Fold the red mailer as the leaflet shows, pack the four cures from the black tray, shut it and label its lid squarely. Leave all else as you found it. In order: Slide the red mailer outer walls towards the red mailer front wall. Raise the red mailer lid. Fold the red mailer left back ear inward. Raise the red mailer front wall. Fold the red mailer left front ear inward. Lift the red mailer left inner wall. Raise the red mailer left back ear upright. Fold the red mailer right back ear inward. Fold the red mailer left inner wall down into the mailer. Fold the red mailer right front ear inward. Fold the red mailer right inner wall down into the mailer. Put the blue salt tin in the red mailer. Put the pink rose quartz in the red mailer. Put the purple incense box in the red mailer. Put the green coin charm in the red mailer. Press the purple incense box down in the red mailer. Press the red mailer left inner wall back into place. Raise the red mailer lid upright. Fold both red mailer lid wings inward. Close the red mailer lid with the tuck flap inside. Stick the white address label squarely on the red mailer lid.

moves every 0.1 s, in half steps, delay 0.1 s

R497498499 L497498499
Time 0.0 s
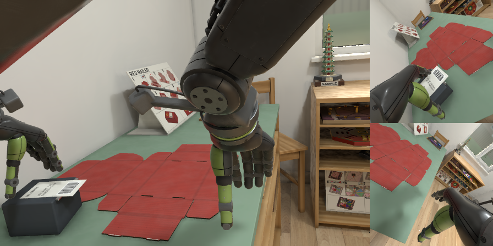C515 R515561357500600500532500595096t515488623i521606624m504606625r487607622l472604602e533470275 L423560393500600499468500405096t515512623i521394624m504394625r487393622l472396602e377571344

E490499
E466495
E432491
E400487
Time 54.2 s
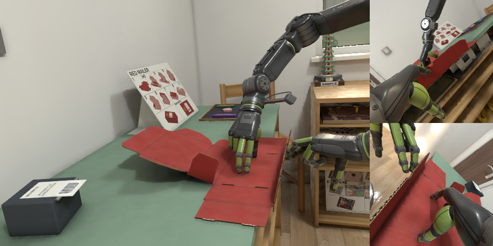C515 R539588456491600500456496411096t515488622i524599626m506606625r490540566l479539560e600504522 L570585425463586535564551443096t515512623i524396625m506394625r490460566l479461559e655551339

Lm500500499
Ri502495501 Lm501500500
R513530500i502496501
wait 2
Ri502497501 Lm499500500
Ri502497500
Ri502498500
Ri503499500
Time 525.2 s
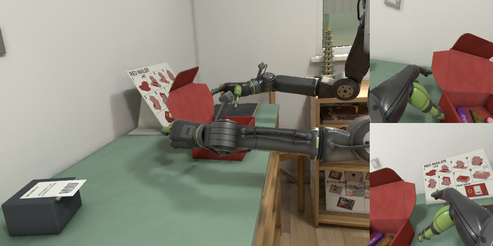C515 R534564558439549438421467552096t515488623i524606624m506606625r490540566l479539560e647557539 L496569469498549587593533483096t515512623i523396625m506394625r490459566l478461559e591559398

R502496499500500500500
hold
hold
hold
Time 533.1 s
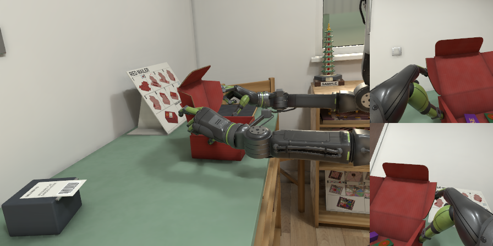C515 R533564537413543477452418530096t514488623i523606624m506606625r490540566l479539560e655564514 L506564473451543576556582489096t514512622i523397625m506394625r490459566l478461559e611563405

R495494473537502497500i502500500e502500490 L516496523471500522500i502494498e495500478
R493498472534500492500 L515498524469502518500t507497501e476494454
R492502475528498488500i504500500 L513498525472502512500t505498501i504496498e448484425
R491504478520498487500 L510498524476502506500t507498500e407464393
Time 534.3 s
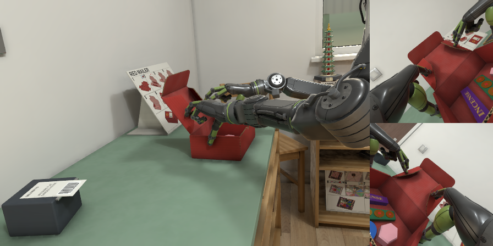C515 R528567530435576506424436490096t514486622i526606624m506606625r490540566l479539560e647563513 L506567481448576539549564441096t513509623i525394624m506394625r490459566l478461559e564535375

R510498502493500513500t509503501i499499500e527500531 L507494492514500506500t503499500i500498499
R519494506489498526500i499499501e550496567 L510488484528502510500i499500499
R524494512482498531500t507503501i498498501e556486591 L511486481532504510500t505500500
R523494515479498529500t505503501i499500500e548474603 L506484481534502509500i499500500
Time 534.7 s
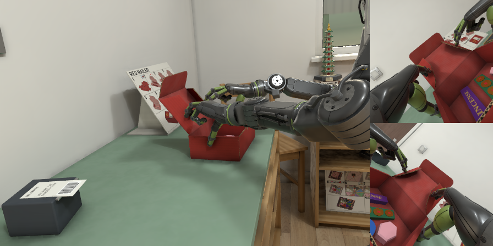C515 R530566531427568502432427491096t520488623i524604625m506606625r490540566l479539560e656562526 L507566479445568548545573449096t514509622i524393623m506394625r490459566l478461559e575543372

R520496517480500522500t503502501i499502499e532466603 L503488483530502505500t503499500i500502501
R515498517483502515500t502501500 L501500479522498500500t504499500i500503501e575550524
R512498514486500512500t499500500i500503499 L498504479518496500500t503499500i500502501e528514502
R511498517482500514500t494499499i501501499 L498500479521498498500t498500501i500502501e489486479
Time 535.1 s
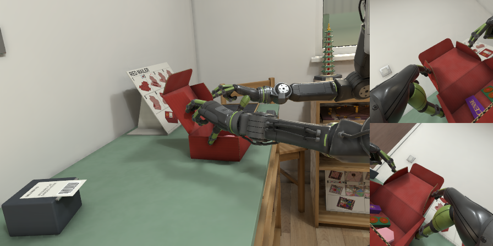C515 R533565534417556494444417502096t523490624i523605624m506606625r490540566l479539560e661554546 L507564475443556560543582463096t518509622i524395624m506394625r490459566l478461559e589552375

R514498522476500515500t493498499i501499500 L497496477529500494500t497503501i500501501e471472470
R514498527471500513500i501500500 L495496473533502490500t496503501i500499500e470470473
R512498528468500507500t499499500i500500501 L493498472532502484500t501503500e476474479
R516496535473498505500t499499500i500501500 L486492464524502485500t500501500
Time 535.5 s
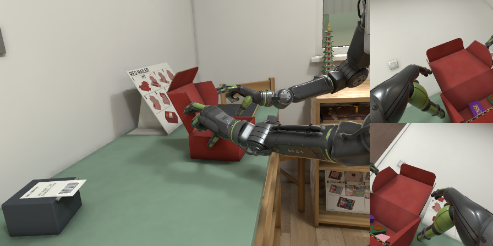C515 R535564539412545485452414518096t516488623i524605624m506606625r490540566l479539560e660546557 L506564470446546571547586480096t514512623i524395625m506394625r490459566l478461559e583546369

R521486550t499500500 L481484449i500499500
R519482546 L483482453
R511486521 L492490475
R504496503
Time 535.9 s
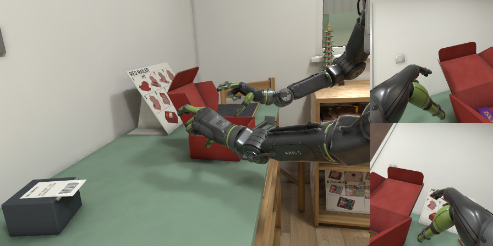C515 R538562547412542480453415525096t515488623i524606624m506606625r490540566l479539560e662541563 L503561462448543574551585487096t515512623i524395625m506394625r490459566l478461559e581541364

hold
hold
hold
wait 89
R487482514495492489500t500508501i500494501m500495500 L479482499496510488500t500494501i500505500m500505500
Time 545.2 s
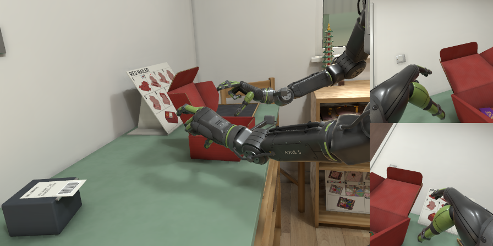C515 R538562547412543480453415525096t515488623i524606624m506606625r490540566l479539560e662541563 L502561462448543574551585487096t515512623i524396625m506394625r490459566l478461559e581541364

R473466525490484480500t500516501i500484501m500488500 L457468500494520479500t500486501i500512500m500513500
R465458529488480477500t500515501i500485501m500488500 L446458501492522475500t500485501i500510500m500513500
R465460525489480474500t500512500i500487500m500488500 L450460503491522473500i500507498m500512500
R466456522490480476500t500513500i500487500m500488500 L454458508492522475500t500493500i500509499m500512500
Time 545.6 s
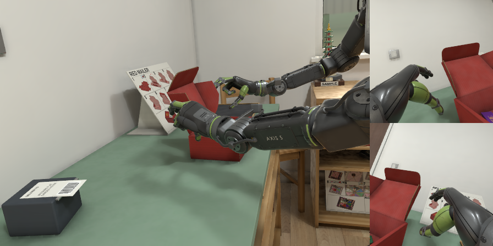C515 R532556551421552467439424525074t515503624i524590625m506594625r490540566l479539560e655528574 L494555462466553578561576476077t515499624i523408626m506407625r490459566l478461559e567527362

R470458516489482479500t500507500i500489500m500488500 L460458509493520477500t500500498i500512500m500512500
R469458509489482479500t500506500i500495500m500489500 L465456516493520477500t500498498i500511500m500511500e432400521
R468456503489482479500t500504500i500497500m500495500 L470454520492520475500t500490499i500505500m501505500e437402535
R465454502490482476500m500497500e431402515 L473454525492520475500t500497500i500501500m501500500e441400546
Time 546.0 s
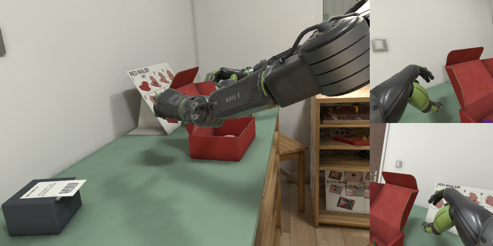C515 R524547553438561450424439520050t515514624i524579625m506579625r490540566l479539560e642508582 L486546467491562578568561460055t515491624i523421625m506422625r490459566l478461559e552507366

R463454499489480474500i500497500m500498500 L473452527492522475500t500492500i500505500m500505499r500500499l501500499e444400562
R462454497487480475500t501509499i499495499m500494499r500500498l500501498 L473450532491522473500t500495500i500502500m500502500r500501500l501500500e450408577
R462450497488482477500t500504500i500498500m500498500r499500500l500500499 L473448532489522474500t501489499i500504499m500504499r500500499
R467468479493486481500t500499500i500502500m500501500r500500501l500500501 L491466540490516480500t501480497i499509499m500508499r500500497l500499498
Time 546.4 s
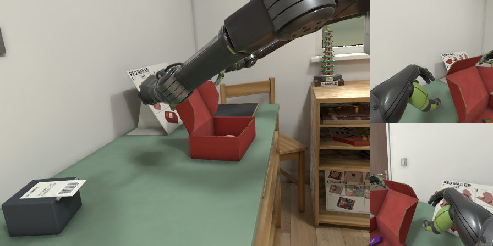C515 R517539552455565438413453513040t515520624i523574625m506575625r490540565l479539559e626488580 L481538473512565575570547447045t515484624i523424625m506424625r490460566l479461559e542487380

R475492452r500500501l500500501 L518490553t500501500i500498500m500498500r500500501l500500501
R488506450 L527506544m500496501l500500501
R497504472t500498500 L517504520i501494501r500500502
R501498493500500500500
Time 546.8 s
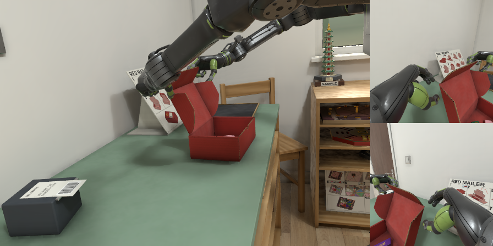C515 R513537544462566435410458510045t515517624i524577625m506577625r490540566l479539560e621486578 L484536482520567572570541442043t515482624i523424625m506424625r490460566l479461559e541485386

hold
hold
hold
R502496495 L504498503
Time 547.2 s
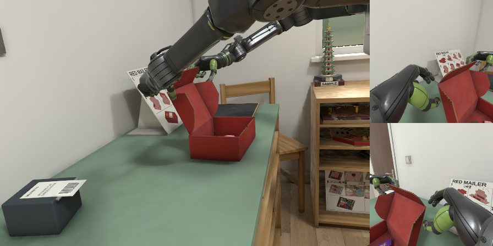C515 R513537544463566435410459510046t515516624i524577625m506577625r490540566l479539560e621486578 L484536482520567572570541442046t515484624i524423626m506423625r490460566l479461560e541485386

R497494481499502498500 L508498520501502497500
R492494466497502495500 L514498540499502494500
R490498463 L517500541
R493502468 L516502530
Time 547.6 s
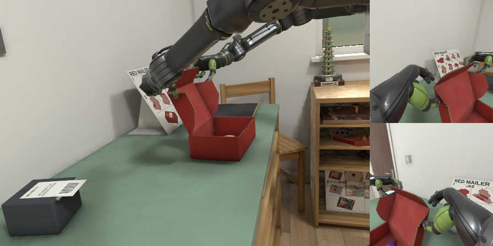C515 R511537539464566434409461511047t515516624i524577625m506577625r490540566l479539560e619485577 L486536488523566571571539441046t515484624i524423626m506423625r490460566l479461560e540485391

R502510477 L514508515
R509512486502500504500 L515512503502500504500
R524506485506500515500 L528506493507500514500
R538496478511498526500 L540496486511500526500
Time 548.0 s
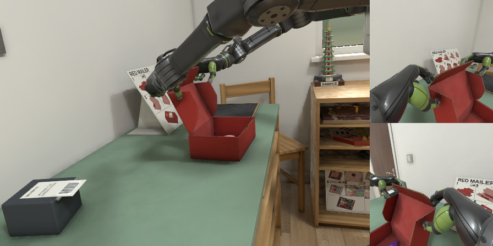C515 R512539535461566435410457510047t515516624i524578625m506577625r490540566l479539560e621490578 L489538490520566572569543442046t515484624i524423626m506423625r490460566l479461560e540489388

R546492476515498533500t501501500 L547492483515500533500t500499501
R546494476514500536500 L549492482516500535500
R544498477514500536500i500498500 L547498483517500534500t501499501
R545502479513498534500 L545502483517502534500
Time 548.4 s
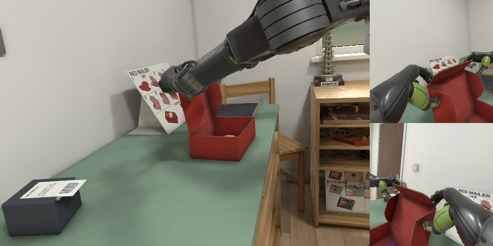C515 R522538531444560443426433503047t515516624i524578625m506577625r490540566l479539560e635508580 L499537486502560580554566448046t514483625i524423626m506423625r490460566l479461560e547504374

R544506480511494535500i500498500 L545506482518506531500
R544508480507490535500 L542508481522510529500t501500500
R545512482504486534500i500497500 L542512481523514527500
R543516483504482534500 L542516481522516525500t501500499
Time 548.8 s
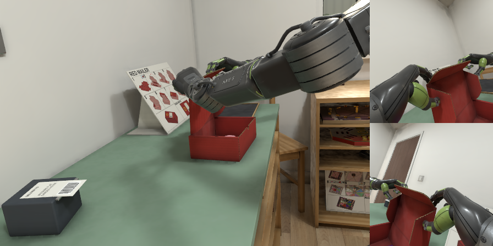C515 R530539528435550442442419496047t515516624i524578625m506577625r490540566l479539560e644520577 L507538482496550587537581455045t515483625i524422626m506423625r490460566l479461560e554516369

R540520482506480533500 L540518482522518525500t501501499
R538522483505480531500t501501500i500497500 L539522484520520526500
R536524484507480530500t501501500 L537524485518522527500
R535528484508480529500t501501501 L536528486515522526500
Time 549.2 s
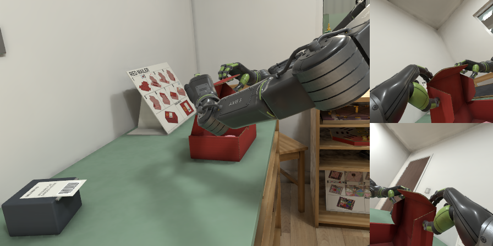C515 R538543524433537435464408485047t515516624i524578625m506577625r490540566l479539560e645524575 L514542479500537593514592463046t515484624i524422626m506423625r490460566l479461560e557521370

R533530485510478529500 L534532487514522527500
R529532487512478528500i499497500 L532532488514524527500i499502499
R526532489512478528500t501501500 L530534489512524528500
R526534489513478525500 L527536491509522527500
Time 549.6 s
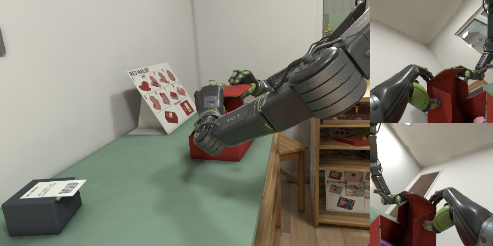C515 R544550521437529428487404473046t515517625i524578626m506577625r490540566l479539560e641528572 L521549476508529595489595472047t515484624i524421625m506423625r490460566l479461560e556526376

R524536490515478526500 L525540492507522528500t500500501i500504500e488510547
R519534493516480523500i500496500 L520538492505520527500i500501500
R511522495512488514500 L513522495503514519500t500495500i500503500m500502500r500500499l500500499
Lt500492499i500504500m500503499r500500497l500500497
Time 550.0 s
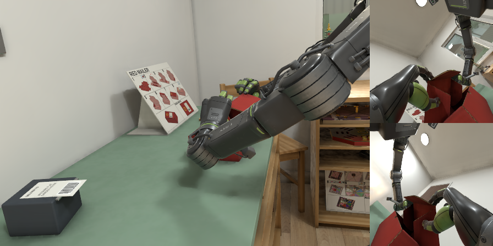C515 R549557520443527423506407463046t516517625i524577626m506577625r490540566l479539560e636530569 L525556474516527595469593479047t515484625i524420625m506423625r490460566l479461559e555527383

R502498499500498500500t500500499i499497499 L503500501i499505500m500504499
L503500501t500495499r500500497l501500497
R499498498500500500500 Lt500499500i500504500m500501501r500500497
R502494504t499495500i500504500m500506500 L501496497t500498500i500506500r500499498l500499498
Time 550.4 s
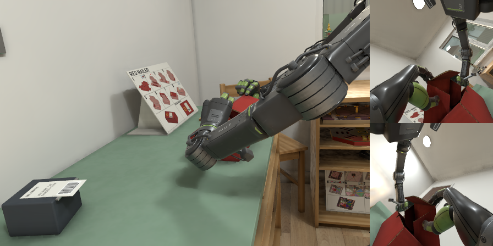C515 R549557519443527422507407463047t516515624i523576625m506578625r490540566l479539560e635530569 L526556474516527595469593479041t515480624i524420625m506427625r490460561l479461555e555527384

R511472521t499485500i500515500m500514500 L493476477t500497500m500501500l500499500
R520452535499502498500t499483500i500516500 L477456456496498502500t501495499i499507499m500502499r500499500
R526454525500510487500t500490500i500510500 L450454460486496507500t500494499i500505499m500503499r500500501
R525468505499518476500t500499500i500502500e557462536 L428464483472494512500t500494499i500505499m500503499
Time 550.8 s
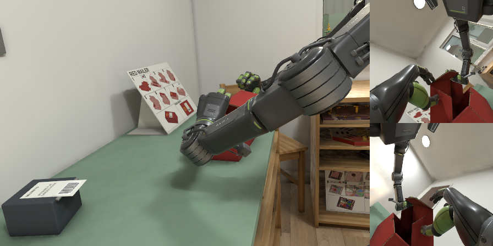C515 R552550525442529424502407463077t515500624i523592625m506591625r490540566l479539560e642525574 L520550468514532594467591475033t516475623i523426625m506429624r490459561l479460555e553522378

R522476495498522470500 L417472504466492513500t500495500i500503500m500503500
R515478494500522469500 L416480521464490514500t500495499i500503500m500503500
R511480490500522469500 L432492544465490516500t499500501i500502501m500502501r500500504l500501504
R505482488498520470500 L449500558467490515500t499500501i500503501m500503501
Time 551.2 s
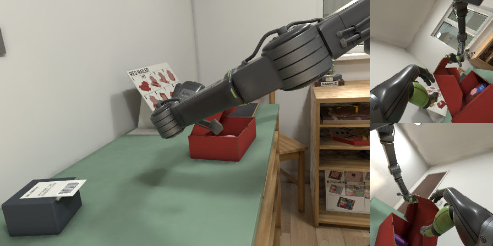C515 R555546524439543434474410465075t515502624i523591625m506591625r490540566l479539560e654517580 L502547472504555583461578451024t515470623i523430625m506432624r490459563l479460557e546512384

R503490492500512482500 L474504541480494510500i500503500m500503501
Li500505500
Lt501490498i500506499m500505499r500500499l500500499
L503496496500498500500t500500501i500502500m500501500r500501500l501500500
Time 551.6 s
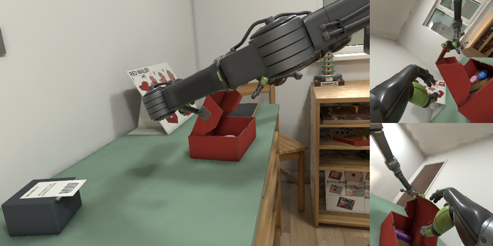C515 R555545523439548437465412467075t515502624i523591625m506591625r490540566l479539560e657515581 L499548477500562578460572443018t515469624i523435625m506436625r490459566l479461559e544510389

Lt500502501
Ll500500501
Rt500504500i500497500m500496500 Lt500505500i500497500m500496500
R497492504498500501500t500512500i500489500m500488500 L505492488505496493500t500514500i500487500m500486500
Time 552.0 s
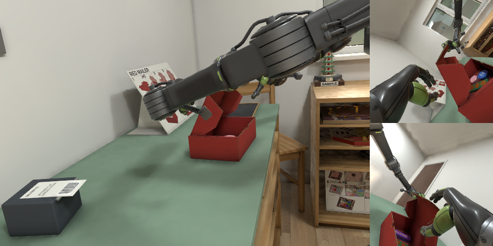C515 R555545523439548437465412467073t515503624i523590625m506590625r490540566l479539560e657515581 L499547477499562578460572443021t515471625i523435625m506435625r490460566l479461560e544510388

R490486512496502502500t500512500i500489500m500488500 L510488477513492482500
R487482514494502501500t500502500i500499500m500499500 L517486471517488476500m500492500
R486484512492502502500t501510499i500496499m500496499r500500499l500500499 L521486476516488474500
R482486514492504502500t500503500i500496500m500497500r499500500l501500500 L526486480516488474500
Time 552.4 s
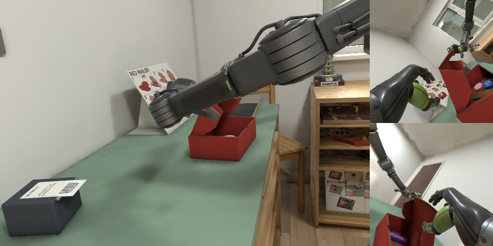C515 R552542526438544435466411471054t515513624i523582625m506582625r490540566l479539559e655515581 L502545472503554584476582448046t515483625i523423625m506423625r490460566l479461560e548513380

R482488514492504502500t500503500r500500501l500500501 L529486487517488476500
R480492513493504504500t500508499i500495500m500496500r500500499l500500499 L534488492517488476500
R478494509491504505500t500501500i500499500m500499500r501500500l500499500 L538488494517488476500
R478500505490504503500t500498500r500500501l501500500 L544490498517488476500
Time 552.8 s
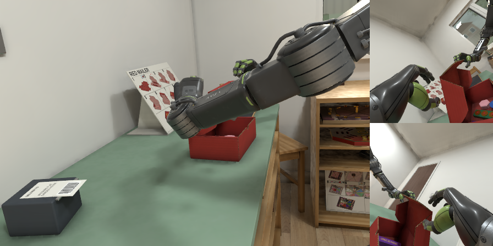C515 R547540529435539435467408478041t515520624i523576625m506576625r490540565l479539559e652518579 L508542470504543590497590457046t515484625i523423625m506423625r490460566l479461560e554517371

R478504500490504503500r500500501l500500501 L547490503517490476500
R478506489492504502500t500498500 L537494515511494483500
R481506476 L524502528
R484506472 L512506532
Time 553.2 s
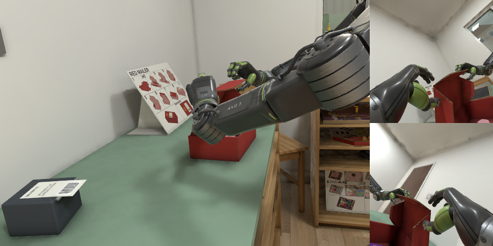C515 R542542526433534434468407484046t515516624i523577625m506577625r490540566l478539560e648522577 L516541474504535594510593465046t515484625i523423625m506423625r490460566l479461560e558521368

R488506477 L509504527
R491508487 L504506516
R493512495 L499512507501500502500
R504516495505494509500 L506518499505506509500
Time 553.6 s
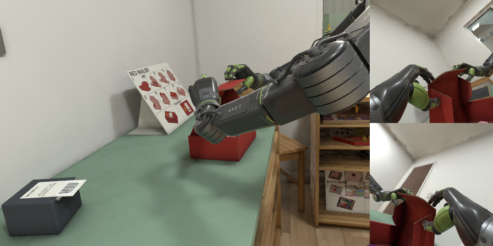C515 R540544524433534434468407483046t515516624i523577625m506577625r490540566l478539560e646525575 L516544477504534594508593465046t515484625i523422625m506423625r490460566l479461560e557523371

R519520493507486519500 L519522493508512516500
R524526490509482522500t500500501 L524526490509516522500
R524528490511482521500 L524528490510518524500i500502500
R521528489512482523500 L524530490509518522500
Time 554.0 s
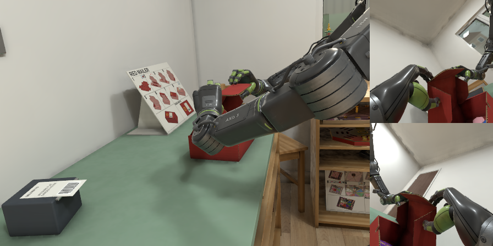C515 R544549522436530429484405475047t515516625i523578625m506577625r490540566l478539560e642527573 L520548476509529595492595471047t515484625i524421625m506423625r490460566l479461560e557526376

R521528489512482523500 L522532491507518523500i500503500
R520530490514482522500 L520532492507518526500i500504500
R516530492515482520500 L519532493507518526500t500499499
R511520495511488512500t500500499 L513522495504512516500i500505500
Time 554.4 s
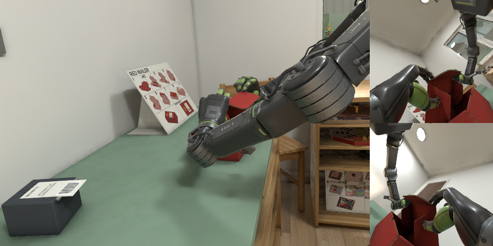C515 R548556520441527424503407465047t515516625i523578625m506577625r490540566l478539560e637530569 L524555474516526595472594479047t515484624i524420626m506423625r490460566l479461560e556529383

R505506497 L506510499501506506500
R504498498501498502500 Li499506500
hold
L502500499498500501500i499507499
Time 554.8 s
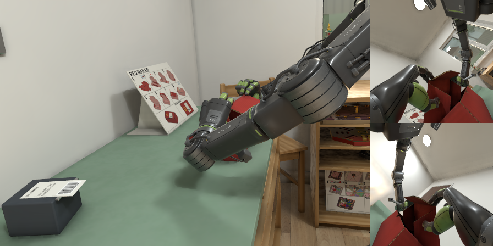C515 R549557519442527423506407463048t515515624i523577625m506577625r490540566l478539560e636530569 L525556474518526595469593480047t515484624i524421626m506423625r490460566l479461560e555529385

R501496502t500497500i500504500m500504500 Lt501499501i499507499
R510478515t500486500i500514500m500514500 Li499507499
R520456535500502500500t500484500 Li499507499
R524454530500508491500t500489500
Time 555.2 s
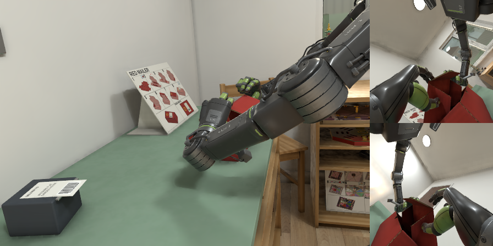C515 R551552523442527423506407463071t515503624i523589626m506589625r490540566l478539560e639527572 L525556474518526595469593480047t515484625i524422625m506423625r490460566l479461560e555529385

R523466510500516478500t500498500 Li499507499
R521476496498520470500t500502500 Li499507499
R518478491498522470500
R512480489498522470500 Lt501498500
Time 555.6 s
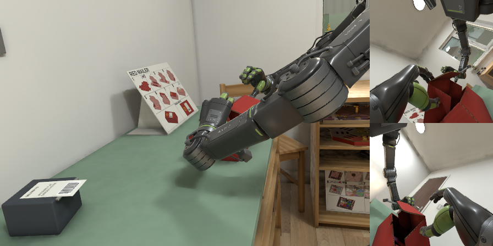C515 R555546524438540432480409465075t515502624i523591625m506591625r490540566l478539560e652520578 L525556474518527595468593480047t515484625i524422625m506423625r490460566l479461560e555529385

R505482488498522470500 Li499507500
R500486487500522469500
R499490485500522469500
R497490486500522469500 Lt501498500
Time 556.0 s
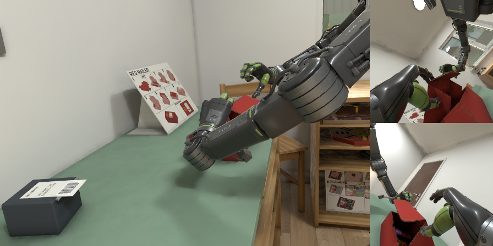C515 R555545522439552441456415470075t515502624i523591625m506591625r490540566l478539560e659515581 L525556474518527595468593480046t515484625i524423626m506423625r490460566l479461560e555529385

R495492487498522470500
R494494485499522471500 Li499507499
R496494484501522470500
R494492483500522469500 Lt501497499
